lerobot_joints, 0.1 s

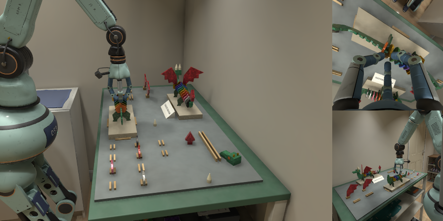R joints -1 14 125 0 36 -93, 379 6 133, 0 0 -100, -7 100 0, 18, tips 0 -16 146, 15 9 146, -15 9 147. Torso joints 311. Base. Camera 449 -1036 514, 11 91 -39, 99 -11 1
{"j1.pos": -0.9, "j2.pos": 13.6, "j3.pos": 125.3, "j4.pos": -0.1, "j5.pos": 35.8, "j6.pos": -93.2, "grip.pos": 13, "thumb_x.pos": 0.0, "thumb_y.pos": -16.2, "thumb_z.pos": 145.7, "index_x.pos": 14.9, "index_y.pos": 8.8, "index_z.pos": 146.5, "middle_x.pos": -15.2, "middle_y.pos": 9.1, "middle_z.pos": 146.8, "t1.pos": 310.6, "forward.pos": 0.0, "left.pos": 0.0, "turn_left.pos": 0.0}

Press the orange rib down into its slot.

{"j1.pos": -1.0, "j2.pos": 14.4, "j3.pos": 125.6, "j4.pos": 0.1, "j5.pos": 34.7, "j6.pos": -93.3, "grip.pos": 13, "thumb_x.pos": 0.0, "thumb_y.pos": -17.3, "thumb_z.pos": 145.9, "index_x.pos": 14.9, "index_y.pos": 8.6, "index_z.pos": 146.2, "middle_x.pos": -15.7, "middle_y.pos": 9.0, "middle_z.pos": 146.4, "t1.pos": 310.4, "forward.pos": 0.0, "left.pos": 0.0, "turn_left.pos": 0.0}
